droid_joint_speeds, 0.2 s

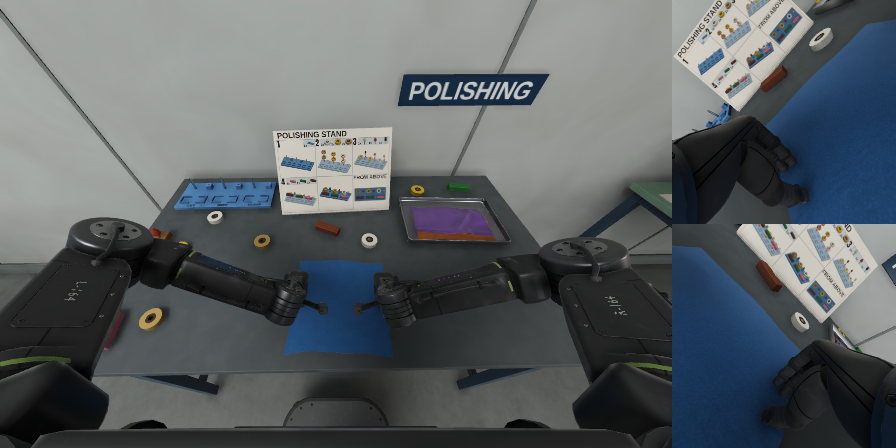R joints 70 39 -118 121 14 -78 107, 413 -123 13, 3 -6 -100, 100 -3 3, 23, tips 12 7 104, 17 46 106, 3 40 107, -11 38 102, -23 40 92. L joints 76 32 -123 119 16 -75 111, 418 95 13, 3 5 -100, -100 3 -3, 24, tips 13 -4 104, 17 -39 104, 3 -42 105, -10 -39 102, -24 -43 92. Torso joints 810. Base. Head 0 48. Camera 132 0 628, 67 0 -74, 0 -100 0

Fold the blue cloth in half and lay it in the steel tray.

[-0.01, 0.00, 0.00, 0.02, -0.01, -0.03, 0.01, 0.75, 0.000, 0.000, 0.000, 0.000, -0.025, -0.003, 0.002, 0.008, -0.001, 0.000, 0.000, 0.000, 0.000, 0.000, 0.000, -0.01, 0.00, 0.00, 0.01, -0.01, -0.02, 0.01, 0.96, 0.001, -0.053, -0.003, -0.002, 0.026, -0.007, 0.000, 0.020, -0.002, 0.000, 0.005, -0.001, 0.000, 0.005, -0.002, 0.000, 0.000, 0.000, 0.00, 0.00, 0.00]
